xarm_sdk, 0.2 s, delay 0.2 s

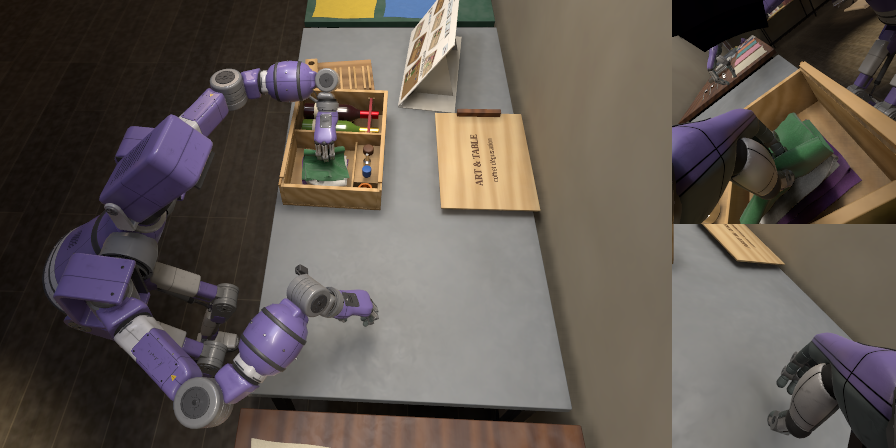R 605 -129 85, -3 -1 -100, 93 36 -4, 30, tips 15 24 124, 21 69 126, 4 69 125, -13 69 122. L 473 408 56, 0 -7 -100, -3 100 -7, 0, tips 16 -44 122, 22 -59 125, 4 -58 124, -13 -56 121. Base. Camera 656 -617 1202, -9 56 -83, 99 9 -4
right.set_servo_cartesian([604.5, -129.1, 85.4, -177.9, -0.2, 111.1])
right.set_gripper_position(265)
right.move_thumb(14.7, 24.3, 124.0)
right.move_index(21.1, 69.5, 125.6)
right.move_middle(3.6, 69.0, 125.3)
right.move_ring(-12.5, 69.4, 122.0)
left.set_servo_cartesian([472.9, 408.2, 56.3, -176.0, -0.1, -178.5])
left.set_gripper_position(0)
left.move_thumb(16.2, -44.0, 122.2)
left.move_index(21.5, -58.7, 124.5)
left.move_middle(3.7, -57.9, 123.9)
left.move_ring(-12.8, -55.7, 121.1)
base.move(0.0, 0.0, 0.0)

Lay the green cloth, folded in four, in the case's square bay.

right.set_servo_cartesian([604.5, -129.0, 85.4, -177.9, -0.2, 111.1])
right.set_gripper_position(269)
right.move_thumb(14.8, 24.0, 124.0)
right.move_index(21.0, 69.7, 125.5)
right.move_middle(3.6, 69.1, 125.3)
right.move_ring(-12.5, 69.0, 122.0)
left.set_servo_cartesian([473.5, 410.0, 55.8, -176.6, 0.2, -178.5])
left.move_thumb(17.6, -58.0, 116.4)
left.move_index(20.7, -48.2, 120.6)
left.move_middle(4.0, -55.1, 122.5)
left.move_ring(-12.8, -55.7, 121.2)
